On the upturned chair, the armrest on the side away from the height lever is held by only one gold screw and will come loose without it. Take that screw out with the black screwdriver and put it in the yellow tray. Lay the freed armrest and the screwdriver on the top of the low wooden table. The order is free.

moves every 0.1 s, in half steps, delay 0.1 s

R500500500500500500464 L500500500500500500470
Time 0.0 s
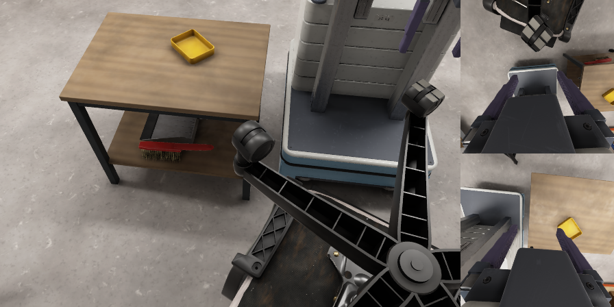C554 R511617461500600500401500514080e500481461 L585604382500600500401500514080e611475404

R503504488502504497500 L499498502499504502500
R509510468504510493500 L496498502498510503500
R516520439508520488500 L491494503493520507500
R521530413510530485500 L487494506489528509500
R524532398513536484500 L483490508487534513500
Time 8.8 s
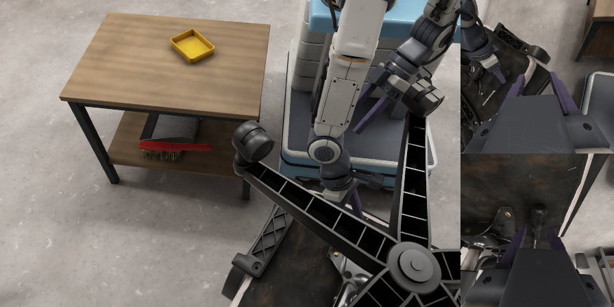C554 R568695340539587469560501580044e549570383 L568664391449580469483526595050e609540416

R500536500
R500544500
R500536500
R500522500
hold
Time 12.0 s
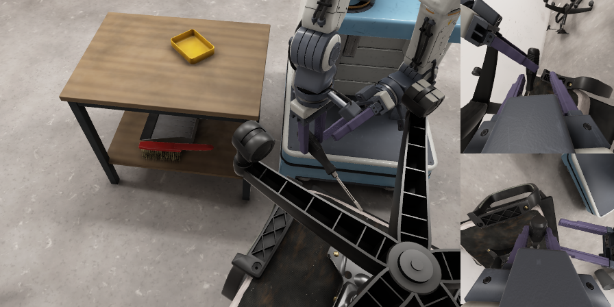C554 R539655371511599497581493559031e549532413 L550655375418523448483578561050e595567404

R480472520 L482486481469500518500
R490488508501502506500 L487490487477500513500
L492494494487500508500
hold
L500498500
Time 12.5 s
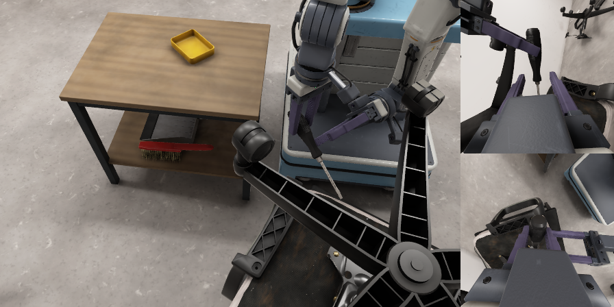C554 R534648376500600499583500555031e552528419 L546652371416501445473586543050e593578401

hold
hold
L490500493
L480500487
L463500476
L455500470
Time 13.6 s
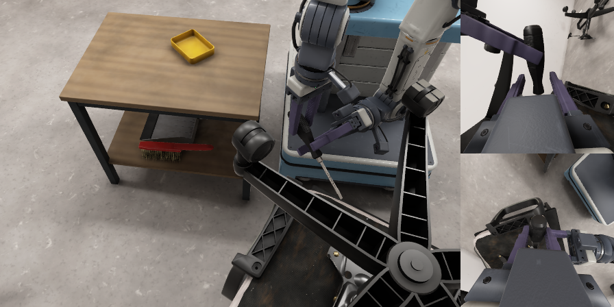C554 R534648376500600499583500555031e552528419 L536652364416500445473586542050e593578401

L500500500500500500460
L500498500500500500460
L500498500500500500468
hold
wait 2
R500500500500500500521
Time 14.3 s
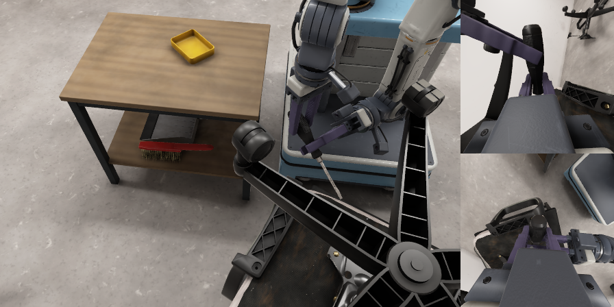C554 R534648376500600499583500555031e552528419 L536652364416501445473587542018e593578401

hold
hold
hold
R502488501
R502468501
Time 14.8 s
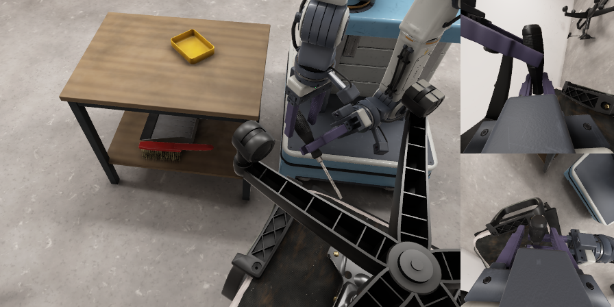C554 R534648376500600500583500555052e552528419 L536652364416501445473587542018e593578401

R501450498500492500500
R503440495500480500500
R504446493500468500500
R506458492500460500500
R506472492500456500500
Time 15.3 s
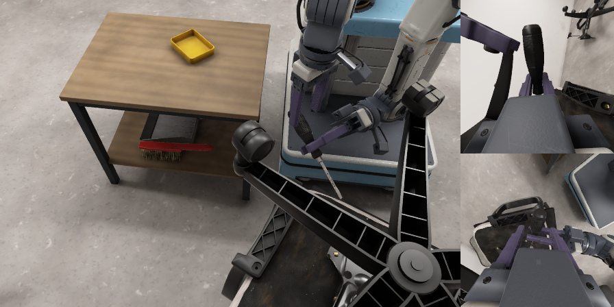C554 R535637375500600499575500566052e555524425 L536652364416501445473587542018e593578401

R506478492500456500500
R506482492500456500500
R506484492500456500500
R507486490500456500500
R507486490500456500500
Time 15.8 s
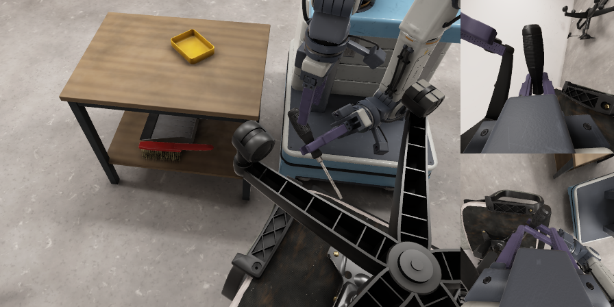C554 R536633373500600499548500587052e556523427 L536652364416501445473587542018e593578401

R507486490500456500500
R506488492500456500500
R506488492500456500500
R506488492500456500500
R506488492500456500500
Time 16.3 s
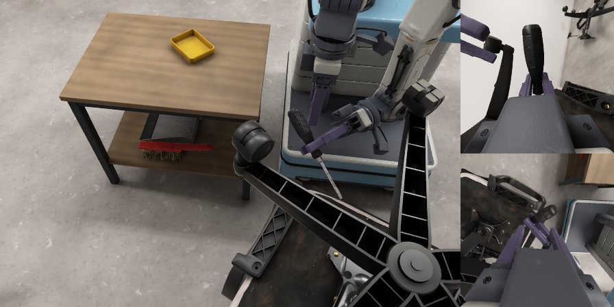C554 R537630371500600499516500599052e557523427 L536652364416501445473587542018e593578401

R506490492500458500500
R506490492500458500500 L500500500516500513500
R507490490500456500500 L500500500547500534500
R506490492500456500500 L500500500575500550500
R506490492500456500500 L500500500588500558500
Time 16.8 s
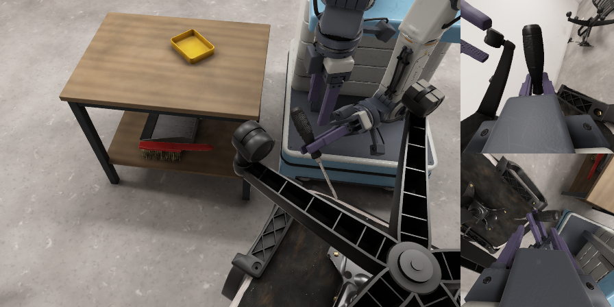C554 R539628369500600500482500598052e558523427 L536652364416500445463574556018e593579401

R506488492500456500500 L499500502592500561500
R507488490500456500500 L499500502593500562500
R506490492500460500500 L500498500577500551500
R504492493500468500500 L501498498546500528500
R502504497500480500500 L502500501518500512500
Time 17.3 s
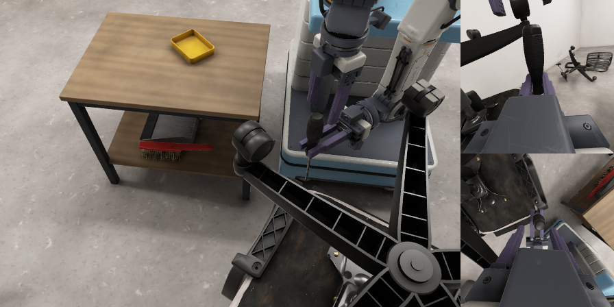C554 R540625367500600500450500587052e558523427 L536652364417499445445505583018e592579402

R501524498500490500500 L502500501
R500554500
R500580500
R502588501
R502576501
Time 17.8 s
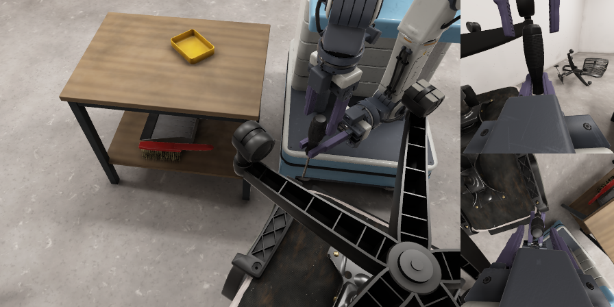C554 R540635367500600500445500583052e557525422 L536652364417499445445500583018e592579402

R502552501
R500526500
hold
hold
R500500500500500500460
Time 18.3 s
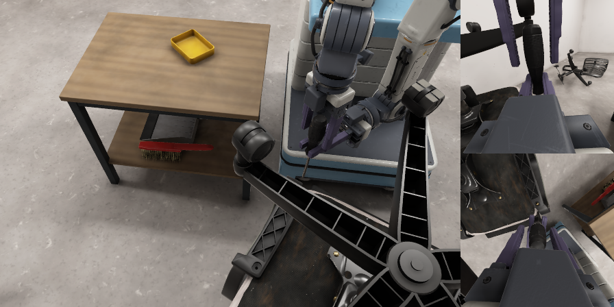C554 R540644367500600500445500583052e555528416 L536652364417499445445500583018e592579402

R500500500500500500460
R500500500500500500466
hold
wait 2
L500498500500500500532
hold
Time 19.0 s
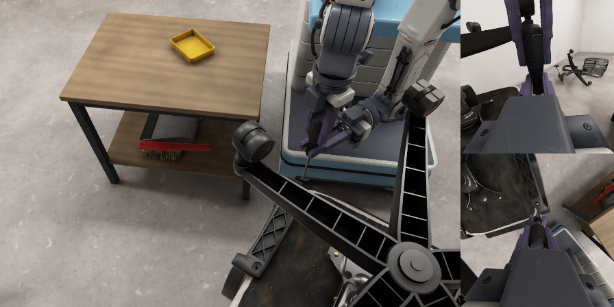C554 R540644367500600500445500583027e555528416 L536652364417499445445500583023e592579402

L500500500
hold
L508500506
L527500518
R500500500500504500500 L556502525502498497500
R499502502499512502500 L586506523507494490500
